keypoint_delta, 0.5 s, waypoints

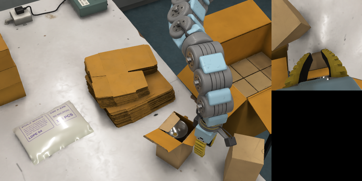R 220 1002 659, 0 100 1, -62 1 -79, 31. Base. Camera 1139, 0 74 67, 100 0 0

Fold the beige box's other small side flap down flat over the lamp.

R480460510498500496502500504 B500501500
